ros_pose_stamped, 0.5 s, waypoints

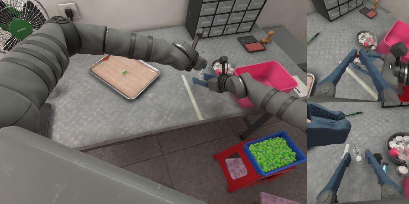R 687 2 41, 53 57 -62, 73 -68 0, 47. L 682 20 145, 71 -30 -64, -39 -92 0, 8. Camera 86 25 664, 52 19 -83, 35 -94 0
right_pose: {position: {x: 0.6870, y: 0.0018, z: 0.0409}, orientation: {x: -0.827, y: -0.359, z: -0.397, w: 0.173}}
right_gripper: {position: 0.0465}
left_pose: {position: {x: 0.6819, y: 0.0200, z: 0.1452}, orientation: {x: 0.887, y: -0.180, z: 0.416, w: 0.085}}
left_gripper: {position: 0.0075}

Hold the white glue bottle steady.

right_pose: {position: {x: 0.6871, y: 0.0011, z: 0.0392}, orientation: {x: -0.823, y: -0.364, z: -0.398, w: 0.177}}
right_gripper: {position: 0.0155}
left_pose: {position: {x: 0.6892, y: 0.0040, z: 0.1427}, orientation: {x: 0.886, y: -0.185, z: 0.416, w: 0.090}}
left_gripper: {position: 0.0000}
